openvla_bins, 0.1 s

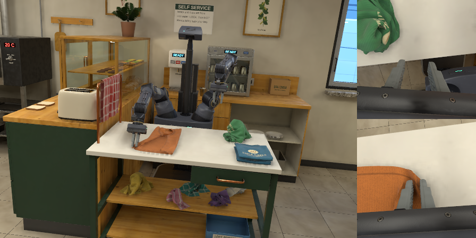R -258 152 1851, -12 96 -24, -99 -9 12, 12. L 269 -122 2158, -6 96 27, -95 -14 29, 40. Base. Camera 1452, 6 -96 -27

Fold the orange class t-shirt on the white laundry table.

128 128 128 128 128 128 20 128 128 128 128 128 128 93 128 128 128
